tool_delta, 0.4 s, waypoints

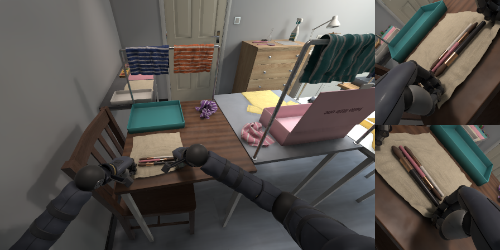R -35 564 388, -2 100 2, -48 -3 88, 0, tips 18 50 119, 17 61 125, 5 42 123, -12 48 122, -28 50 109. L -241 566 350, 2 99 12, -20 12 -97, 0, tips 15 -52 117, 21 -57 124, 4 -56 122, -13 -57 122, -28 -59 109. Base. Head -9 40. Camera 1359, 0 64 77, 100 0 0

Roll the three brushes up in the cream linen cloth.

R500500500t502524485i503478491m500493496r500500500l500500500 L500499500t502495498i499510497m501504501r500506500l501506500 B500500500
